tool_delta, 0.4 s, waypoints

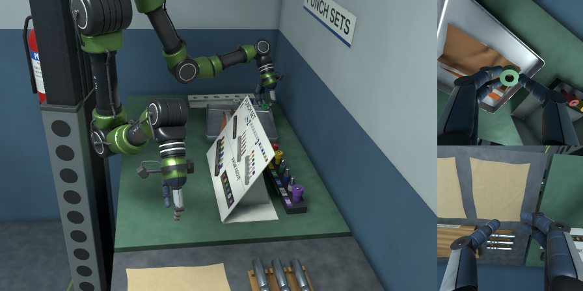R -78 700 842, 0 100 0, -29 0 96, 34, tips 0 -26 146, 12 25 147, -12 25 147. L 236 834 1709, 0 100 1, 54 1 -84, 23, tips 0 21 145, 12 -20 147, -12 -19 146. Base. Camera 1798, 2 52 85, 100 -4 0

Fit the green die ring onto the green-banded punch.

R500500500500500500501t500500500i500500500m500500500 L436658499500500562486t500490497i500509497m500508498 B500500500
